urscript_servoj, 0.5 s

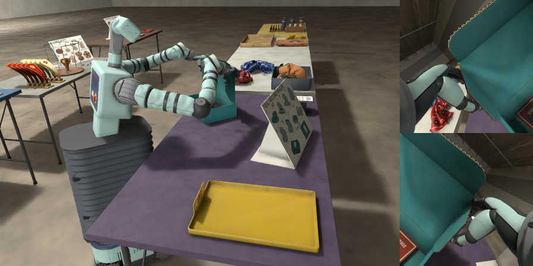R joints 70 52 -30 104 67 -82 72, 656 -146 218, 34 24 -91, 92 12 37, 58, tips 14 4 104, 18 74 106, 3 74 105. L joints 76 58 -39 104 68 -76 76, 657 144 220, 33 -23 -91, -92 12 -37, 58, tips 13 -4 105, 18 -74 105, 4 -74 105. Torso joints 154. Base. Camera -165 -1576 698, 36 83 -43, 90 -42 -6
servoj([1.2283, 0.9131, -0.5196, 1.8216, 1.1661, -1.4307, 1.2519]) # right
rq_move(72) # right
set_thumb([0.014, 0.004, 0.104]) # right
set_index([0.018, 0.074, 0.106]) # right
set_middle([0.003, 0.074, 0.105]) # right
servoj([1.3255, 1.0154, -0.6845, 1.8202, 1.1828, -1.3206, 1.3201]) # left
rq_move(72) # left
set_thumb([0.013, -0.004, 0.105]) # left
set_index([0.018, -0.074, 0.105]) # left
set_middle([0.004, -0.074, 0.105]) # left
set_torso([0.154])
set_base([0.000, 0.000, 0.0000])

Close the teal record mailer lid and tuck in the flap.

servoj([1.2152, 0.8904, -0.4285, 1.6513, 1.4935, -1.2577, 1.0249]) # right
rq_move(71) # right
set_thumb([0.015, 0.004, 0.104]) # right
set_index([0.018, 0.075, 0.106]) # right
set_middle([0.003, 0.075, 0.105]) # right
servoj([1.2966, 0.9971, -0.6023, 1.6493, 1.5276, -1.1136, 1.0395]) # left
rq_move(75) # left
set_thumb([0.015, -0.005, 0.105]) # left
set_middle([0.004, -0.075, 0.105]) # left
set_base([0.000, 0.000, 0.0001])
